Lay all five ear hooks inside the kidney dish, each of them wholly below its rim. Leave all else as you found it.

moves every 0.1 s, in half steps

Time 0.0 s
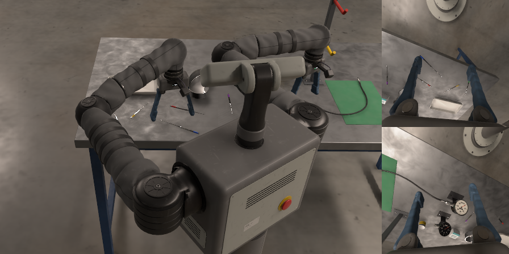C540 R613739582500600500420500440124e534681556 L491738548500600500404500472124e438688485

R500500500500500500460
R488482538510492493460 L487498488
R469454598524478481460 L469498471
R447426652538464469500 L444494447
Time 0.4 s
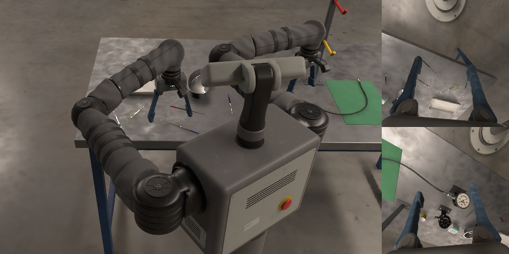C540 R610734592506599508425510435120e531682555 L488738545500600500404500472124e435688483

R434410681546458463500 L423494427e418498434
R425402693552456460460e460558469 L408492412e407500417
R419398695555454459460 L400492403e404500403
R411394693557454458460 L395490398e408498394
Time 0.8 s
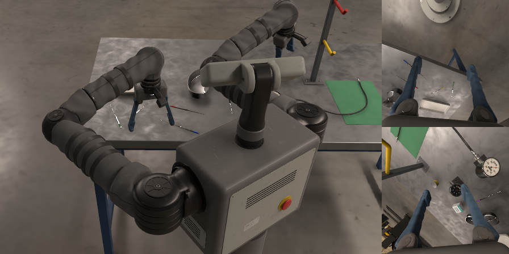C540 R599719622521591536447542426084e525691550 L473737532500600501404500472124e419688470

R407392688561454456460 L396490396e416498386
R399388683562456455460 L394490397e424498379
R394388677564456454473 L394490397e433498375
R390388668566458453500 L394490397e441498370
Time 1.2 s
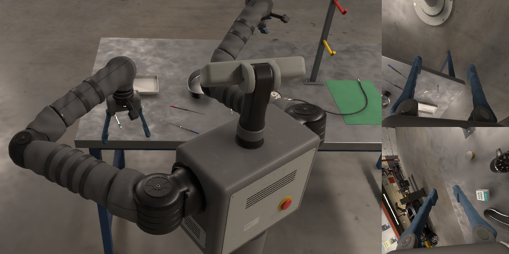C540 R582699655529565570483576437044e526702550 L454735513500600501404500472124e404688448

R386390660566458453500 L394490397e451500368
R385392650569460454500 L394492397e461502365
R384396639571460453500 L394490397e471502362
R386404625573462450500 L398492399e482502366
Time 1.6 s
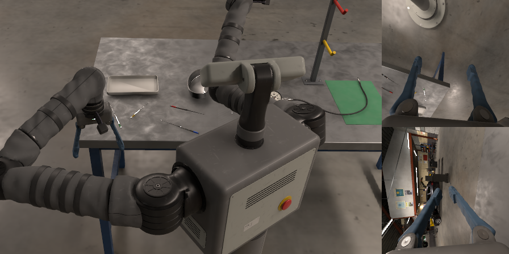C540 R559678685520519596525594476020e533711553 L433733492500600501404501472124e397689423

R387410609575464449500 L401492406e491502375
R389426587576464446500 L417492419
R397442563577464443500 L435494437
R412464533573464441500 L456496457
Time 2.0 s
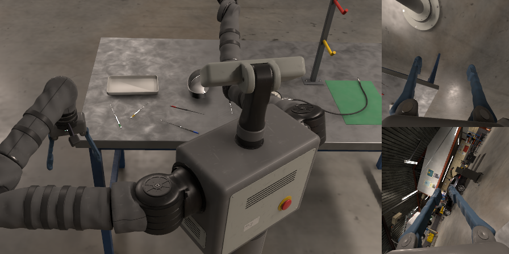C540 R540664701498472596556580524020e546713560 L419731479500600501404501472124e395689403

R428488505564460441500e636518543
R440504483556458438500
R442522455551450427500e626506528
R443536426549444415500
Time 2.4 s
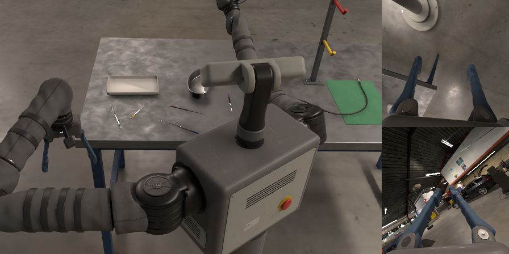C540 R528664697460450577569539561020e567715566 L417731477500600500404500472124e396689399

R447554395544440404500
R453568371539438400500
R459582353535438395500
R467590342531438393500
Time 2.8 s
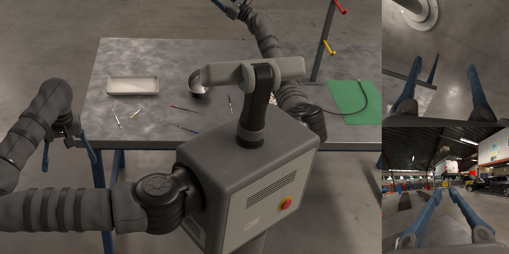C540 R519676674414475544549484586020e590716567 L417731477500600500404500472124e396689400

R478598332527438390500
R486600326526438391500
R492604320525438389500
R499606317525440389500
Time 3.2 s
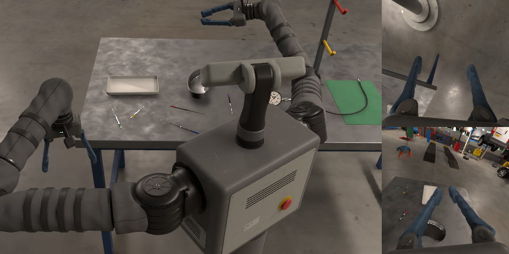C540 R515693643406533511494455589020e607708567 L417731477500600500404500472124e396689400

R507606318526442391500e527432504
R511608318524442392500e508436507
R516608319525442393500
R518606318526442395500
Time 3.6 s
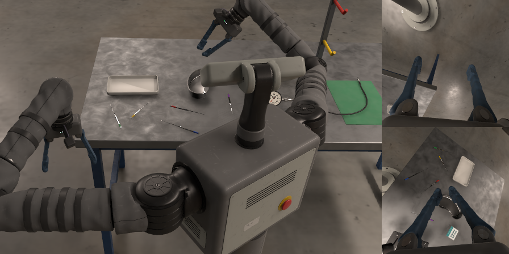C540 R516713610445583494439465570020e610698567 L417731477500600500404500472124e396689400

R522602321528442396500
R522600326528442401500
R509592368526432427500e434460515
R493582420516420461500e451488509
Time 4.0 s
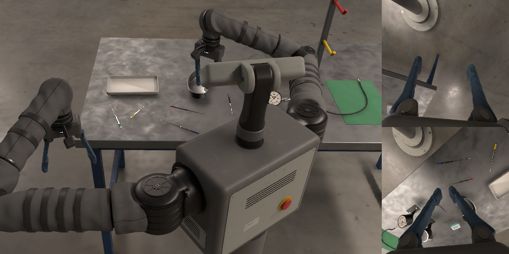C540 R518730583496600500407497537020e601690570 L417731477500600500404500472124e396689400

R479576459504410487500e464524505
R471574474500406496500e470554502 L500500500
R467574474499404498500e468572498
R468574476500404500500
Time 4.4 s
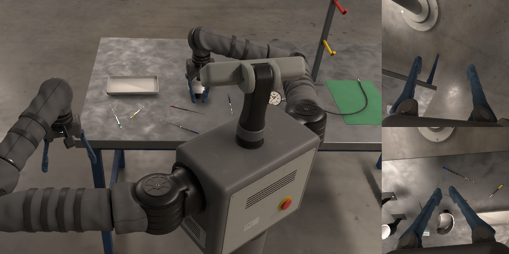C540 R513744577500600500402500479020e595697571 L417731477500600500404500472124e396689400

R470574475498404501500
R470574475500404500500
R470570477500408500500e467582483
R470566477500416500500
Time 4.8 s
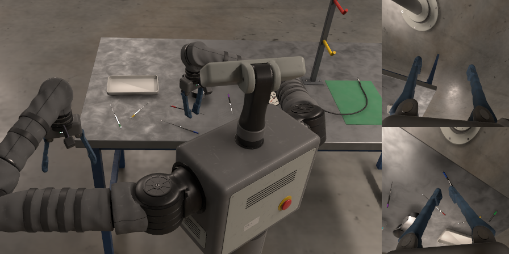C540 R508756573500600500430500428020e589711569 L417731477500600500404500472124e396689400

R476554483500430500500
R482542487501448502500
R489526492501468502500
R496512496500484500500
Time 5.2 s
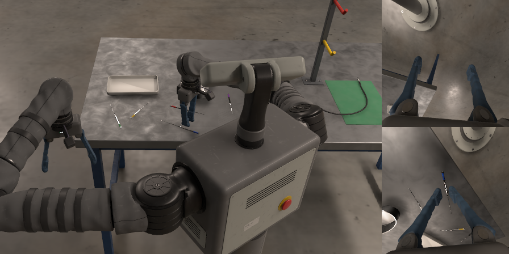C540 R505764571500600500455500411020e586720566 L417731477500600500404500472124e396689400

R497504499
hold
hold
hold
R500518500500498500500
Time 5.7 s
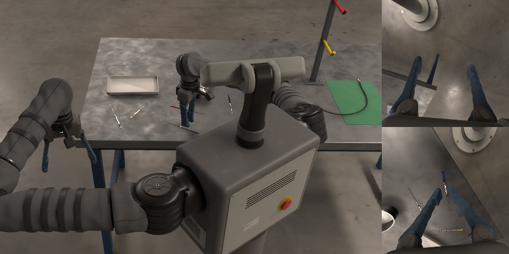C540 R505764571500600500456500410020e585721566 L417731477500600500404500472124e396689400

R498534501500496500488
R498544501e498540483
R498540501
R500532500
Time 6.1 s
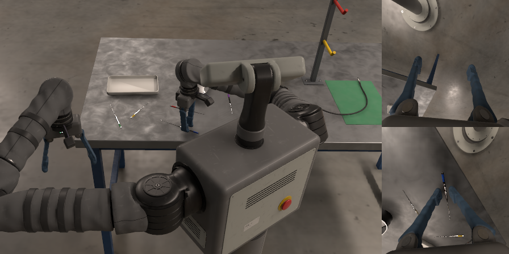C540 R504770571500600499458500409020e585726564 L417731477500600500404500472124e396689400

R500522500
R498512501
R500508500
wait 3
R500508500500500500500
hold
hold
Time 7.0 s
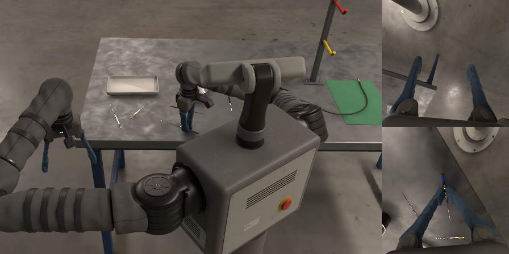C540 R504772571500600500458500409005e585728563 L417731477500600500404500472124e396689400

R503506510500490500500
R507506519500480500500
R512504537500464500500
R515504553502452499500
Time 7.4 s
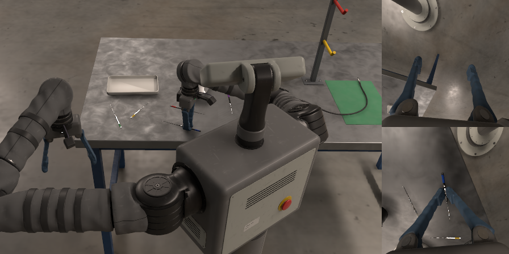C540 R506772575500600499472499404004e585728563 L417731477500600500404500472124e396689400

R512504563502442499500e493522490
R507506563502440499500
R503506555502448499500
R501504542502458499500
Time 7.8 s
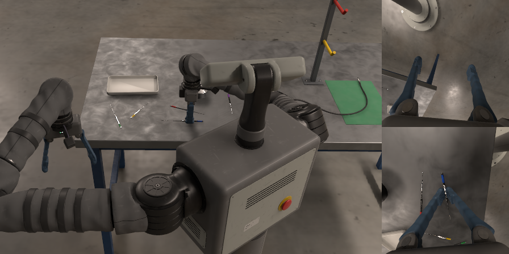C540 R507772585500600499506499400004e584731561 L417731477500600500404500472124e396689400

R501504515502468499500e501496502
R503504492503470501500e513496503
R510504466503460501500e524502499
R518506442500446500500e530512494
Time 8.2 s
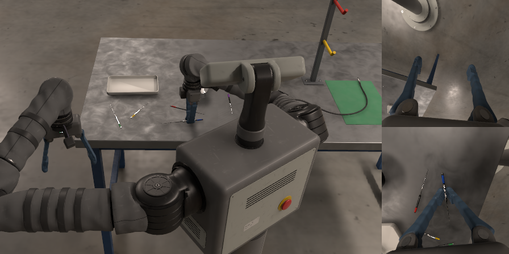C540 R508772583499600501528501404004e585731561 L417731477500600500404500472124e396689400

R531504428499430498500e544508494
R544504422499420498500e556502496
R557504422499414498500
R566504426497412499500
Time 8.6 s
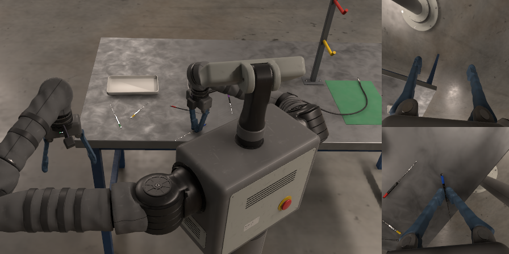C540 R515772570499600501570501429004e594732560 L417731477500600500404500472124e396689400

R570504440496416497500e572498488
R569504454497426499500e570496487
R558504469499442498500
R543502478499458498512
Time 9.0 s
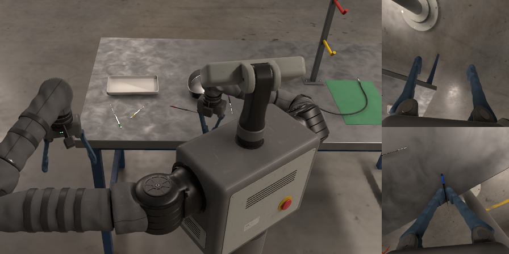C540 R525772563499600501592501461003e606732558 L417731477500600500404500472124e396689400

R525488487503476496500
R510474488511490495500
R495470478526500489500
R483478462540506486500e442434545
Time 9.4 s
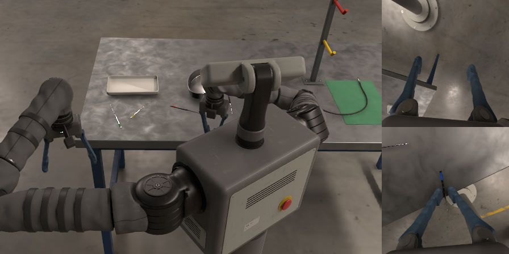C540 R528769559504599511596500471016e607727560 L417731477500600500404500472124e396689400

R477490451550506484500e410414552
R479494450552506483500e387398552
R486496458542504486500e386400540
R492498471532504488500e401414525
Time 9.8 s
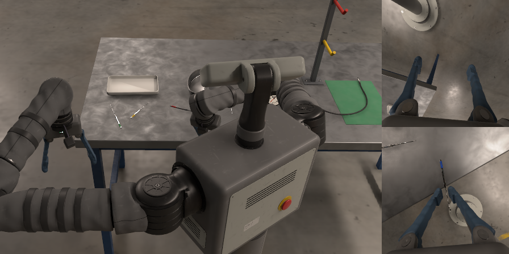C540 R524767551513591539595500468016e589711569 L417731477500600500404500472124e396689400

R496500484519504493500e437440512
R498500492e467464505
Re490484503
hold
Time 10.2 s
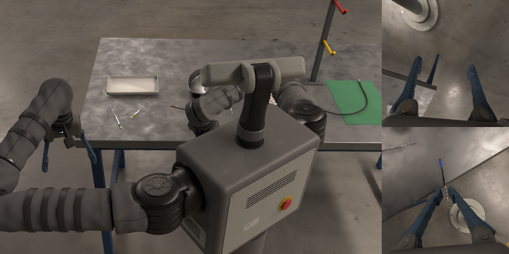C540 R524767549516588544594500466016e580703570 L417731477500600500404500472124e396689400

hold
R502514499500496500500e506508499
R503530501500492500500e511514499
R504536500500492500500
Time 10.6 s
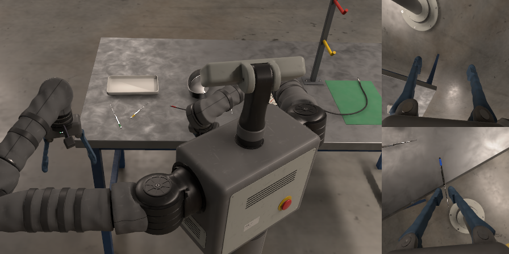C540 R524771549515588545595500469016e580704570 L417731477500600500404500472124e396689400

R502530499
R500518500
hold
hold
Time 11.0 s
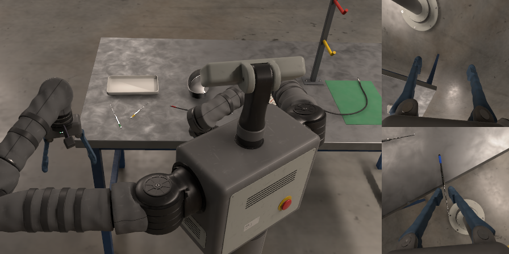C540 R524774549514588545595500470016e581707570 L417731477500600500404500472124e396689400

R500500500500500500484
hold
hold
hold
hold
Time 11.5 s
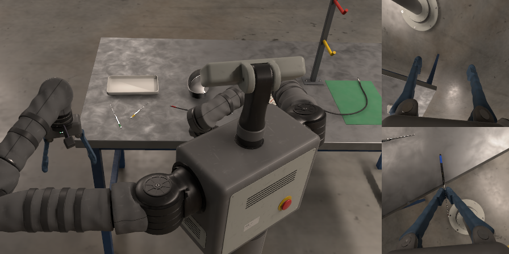C540 R524774549514588545595500470001e581707570 L417731477500600500404500472124e396689400

hold
R500496500
R500476500
R499456507500498500500
R497442535
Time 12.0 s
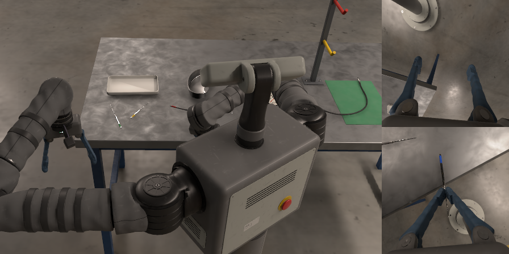C540 R524770550514588545596500471001e581704570 L417731477500600500404500472124e396689400

R495440565500498500500
R492450596500498500500
R491460612500496500500e561512496
R491466621500494500500e555524493
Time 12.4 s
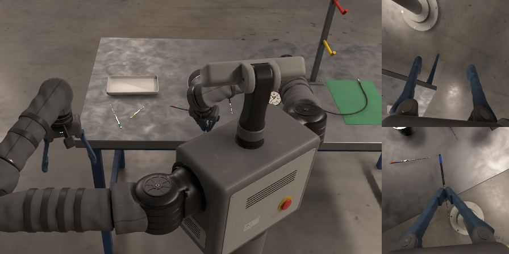C540 R523761564513589544596500472001e590700571 L417731477500600500404500472124e396689400

R493468624
R493466624503496501500
R492468623503496501500
R492470623503494501500
